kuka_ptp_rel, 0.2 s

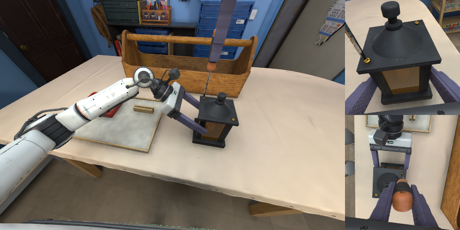R joints 128 12 -101 57 -57 108 -32, 498 -91 303, 0 0 -100, 98 -19 0, 32. L joints 64 25 -61 93 -78 64 -42, 451 -93 84, -11 -81 -57, -99 14 0, 102. Torso joints 396. Base. Camera 150 5 416, 69 4 -72, 6 -100 0

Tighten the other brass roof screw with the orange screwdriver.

R: PTP_REL {A1 -1.36, A2 -0.07, A3 2.16, A4 -0.52, A5 -1.68, A6 1.18, A7 -24.71}
R: GRIP(0.2)
L: PTP_REL {A1 -0.14, A2 0.02, A3 -0.05, A4 0.00, A5 -0.07, A6 -0.09, A7 -0.11}
L: GRIP(88.0)
SET_torso({t1 1.4})
